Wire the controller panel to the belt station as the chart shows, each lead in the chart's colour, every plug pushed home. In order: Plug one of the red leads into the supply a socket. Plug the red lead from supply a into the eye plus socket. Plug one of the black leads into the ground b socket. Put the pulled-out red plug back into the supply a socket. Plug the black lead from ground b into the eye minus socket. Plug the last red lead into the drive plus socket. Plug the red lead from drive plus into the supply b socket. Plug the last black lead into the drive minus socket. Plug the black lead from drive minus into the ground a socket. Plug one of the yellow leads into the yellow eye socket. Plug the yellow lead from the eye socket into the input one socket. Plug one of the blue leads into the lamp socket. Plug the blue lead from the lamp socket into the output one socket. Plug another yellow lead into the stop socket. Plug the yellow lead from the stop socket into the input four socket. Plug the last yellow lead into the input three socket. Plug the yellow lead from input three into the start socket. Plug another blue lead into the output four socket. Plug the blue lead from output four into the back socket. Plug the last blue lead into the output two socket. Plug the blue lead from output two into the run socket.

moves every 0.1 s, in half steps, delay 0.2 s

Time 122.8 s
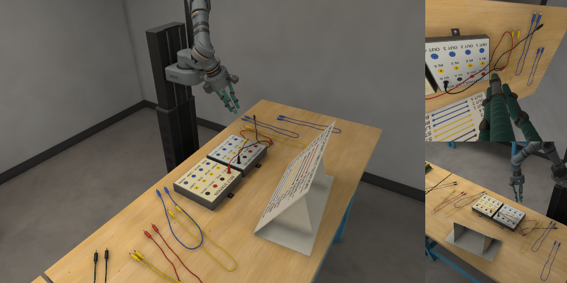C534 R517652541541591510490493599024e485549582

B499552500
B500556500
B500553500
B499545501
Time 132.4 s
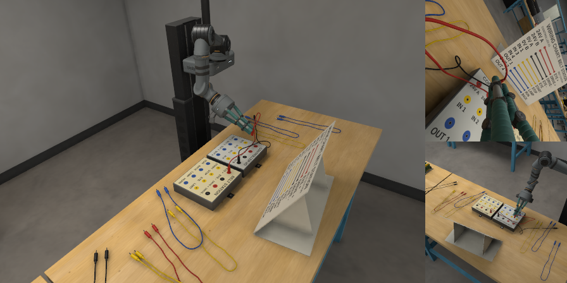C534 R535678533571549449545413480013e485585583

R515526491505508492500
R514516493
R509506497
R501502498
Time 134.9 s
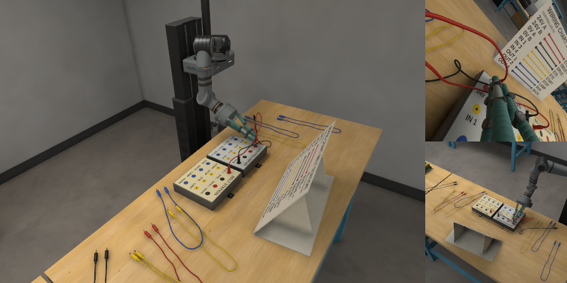C534 R538685531572546448536411471013e487593580

hold
R500502500503500509500
R501504498508500517500
R504506501506500513500
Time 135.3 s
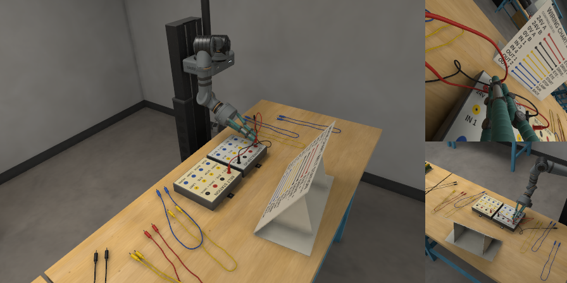C534 R538685531571547448537412471013e488591580

R502508501
R498510499500500500500
R498510499
R500510500
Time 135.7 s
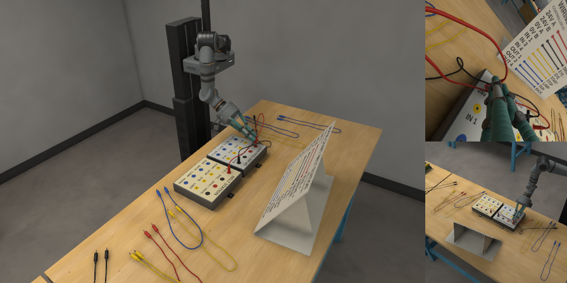C534 R539686531568554450544416468013e491589581

R500512500
hold
hold
R501506498
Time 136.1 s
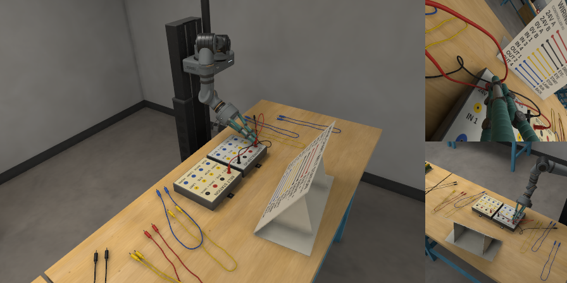C534 R538687531568552449543415470013e490591580

R500498500
R500492500
R500486500
R500488500
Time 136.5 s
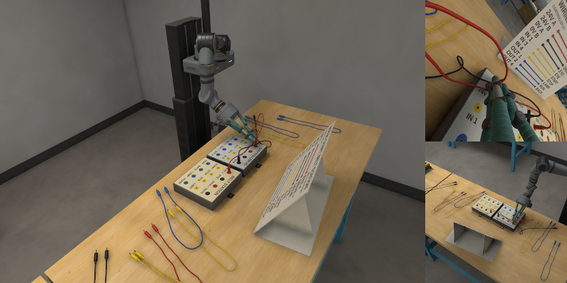C534 R538686531568554450543416468013e490589581

hold
hold
hold
R500504500495500485500
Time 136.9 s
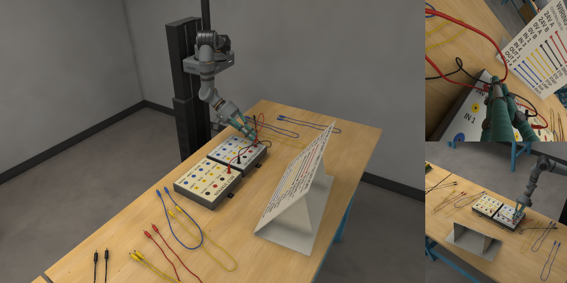C534 R538685531568554450543416468013e491588581

R499508502490500475500
R497510501491500480500
R499508502
R501508503
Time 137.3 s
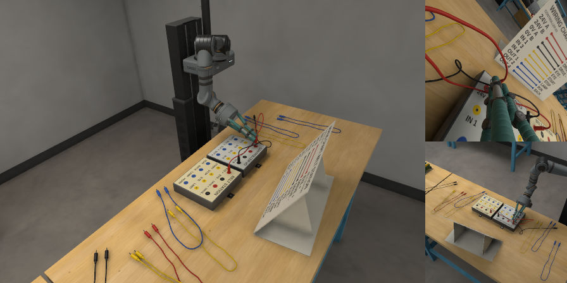C534 R538686531573544448534410472013e486596579

R502508501
R500510500
R500510500
R500508500
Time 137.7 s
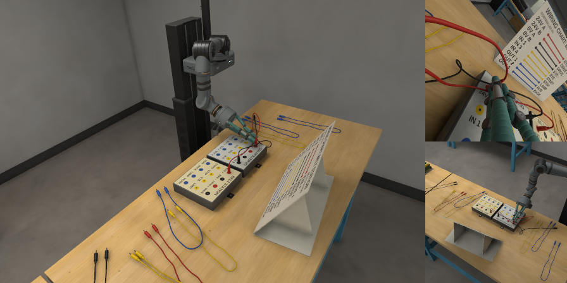C534 R538688531574542448532409473013e486598579

hold
hold
hold
hold
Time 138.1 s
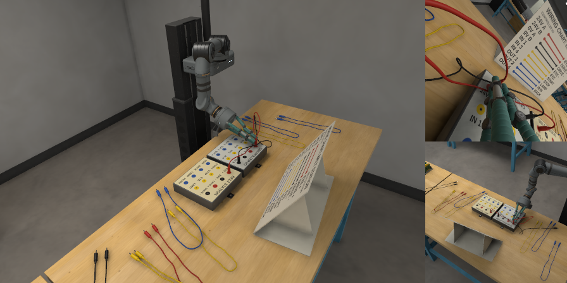C534 R538688531574542448532409473013e485599579

R500504500510500511500
R500504500517500521500
R500504500519500526500
R499502502519500526500
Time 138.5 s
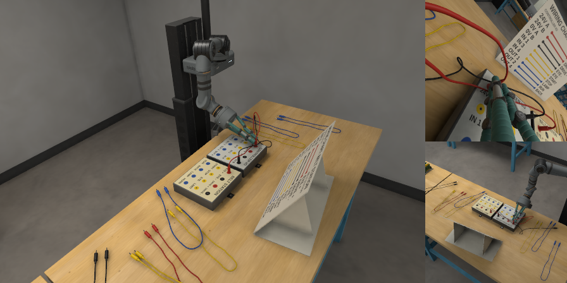C534 R538688531572548450537412469013e486597579

R499502502520500525500
R500502500518500524500
R500504500518498524500
R500506500515500521500
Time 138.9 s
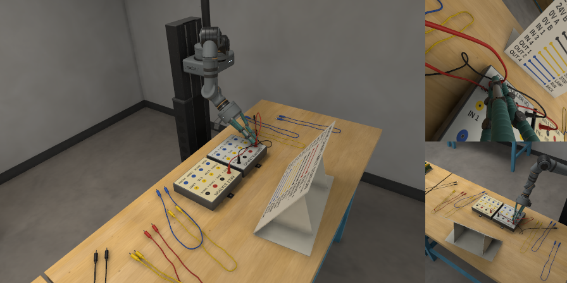C534 R538688531561568458553426458013e494584581

R499512502
R497520501499502497500
R497524501
R498524499
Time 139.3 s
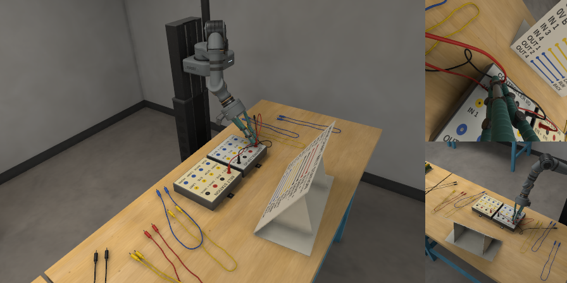C534 R538688531554575463560434454014e499579582

hold
R501516498504500505500
R501508498
R501502498
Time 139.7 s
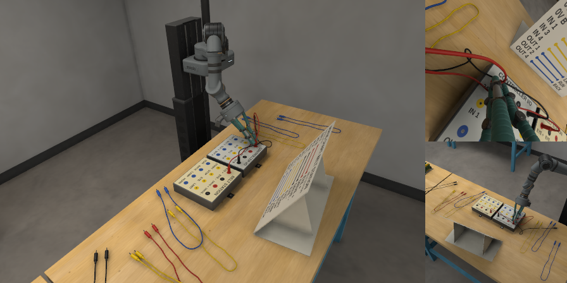C534 R538689531555575463559434454014e499580582

R500500500
R500498500
hold
hold
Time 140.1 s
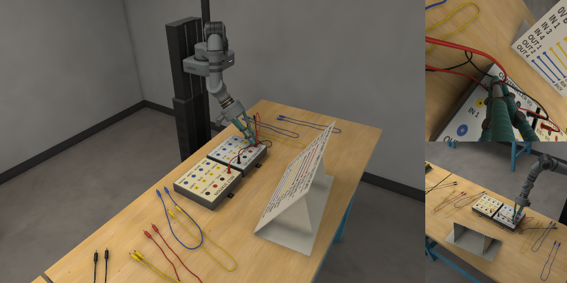C534 R538689531554576464560436453014e499579582

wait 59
R500498500498500499511
hold
hold
hold
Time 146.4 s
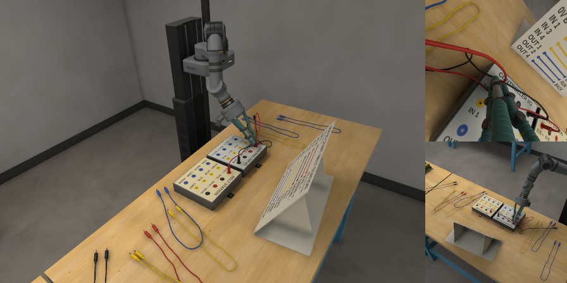C534 R538689531554576464560436453014e499579582

hold
hold
R499498502
R495488504
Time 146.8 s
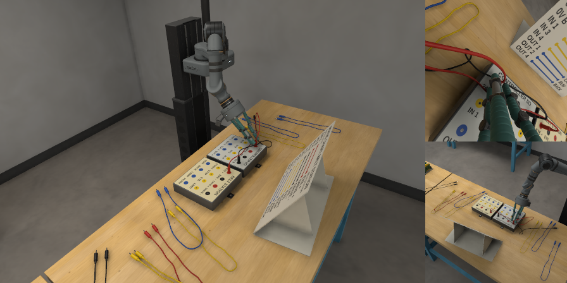C534 R538689531554576464560435453025e499579582

R491476506
R486462510
R484452513504502501500
R486446515512506500500
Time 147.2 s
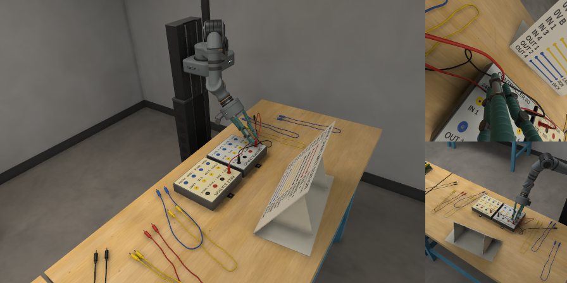C534 R537685532554576464560435453025e498574585

R489444517519510500500
R493446522527512499500
R496444524533514497500
R496444521533516497500
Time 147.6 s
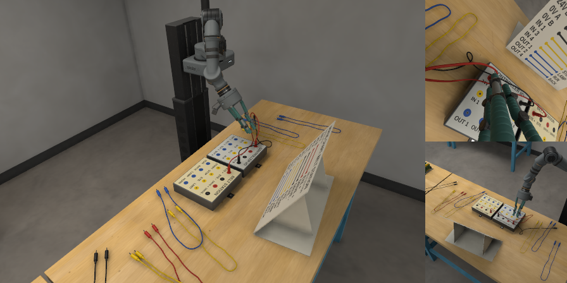C534 R534673536552580468557441443025e496563591

R497448527534516499500
R500454536535516497500
R507466548534516499500
R513480564535516501500
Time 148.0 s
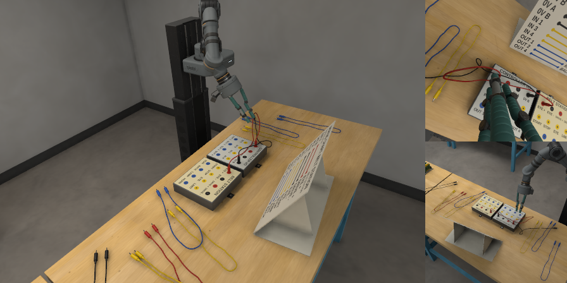C534 R533662540550584481549454426025e494557595

R521490578534516503500
R527496587532518506500
R526500591531518511500
R526502591531518515500
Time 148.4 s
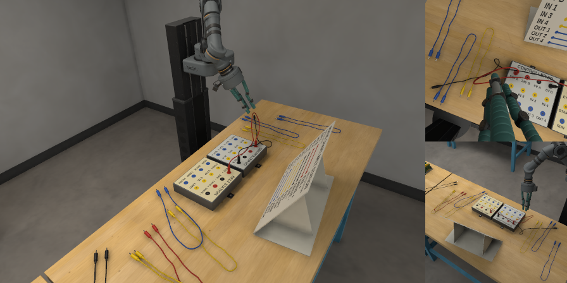C534 R537657556548588497537477410025e498552603

R524506585527518520500
R522514576522516524500
R519522570521516526500
R516526560522516529500
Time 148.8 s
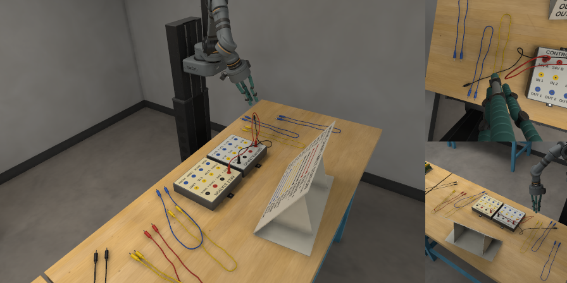C534 R542658575537592510525500403025e507549610

R513528554522514529500
R512526551520514528500
R512526548519516529500
R513524546519518526500
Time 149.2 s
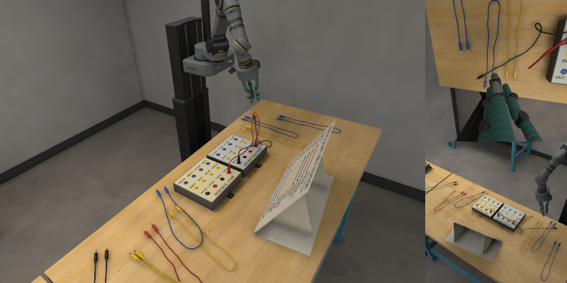C534 R545663588519596522511520403025e517551610

R510522540516516523500
R506516528513512516500
R504508517509506508500
R502502508
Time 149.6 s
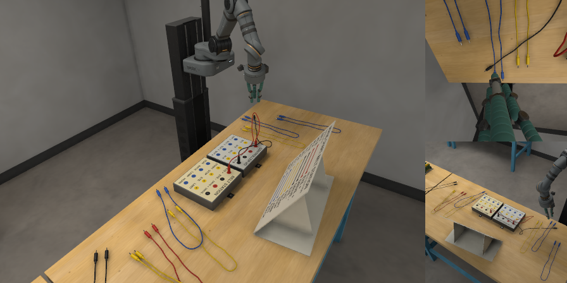C534 R547668597505595532496532405025e525555609

R501500503500500500500
hold
hold
R500504500
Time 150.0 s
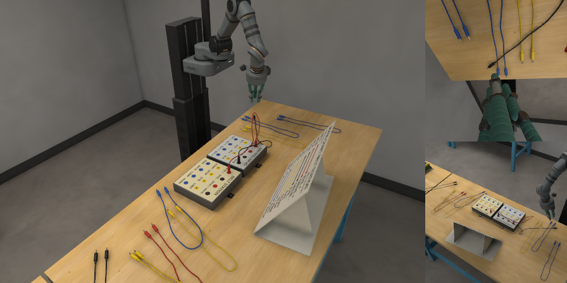C534 R548669599503594535492535407025e527556608

R500514500e502514501
R500528500e502530501
R500542500e501542498
R500552500e503546495
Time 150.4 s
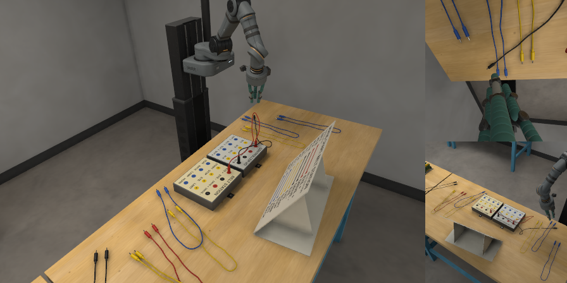C534 R548671599503594535492535407025e528559608

R498548499e502544497
R500542500e501540498
R500538500e500538500
R500536500e500538500
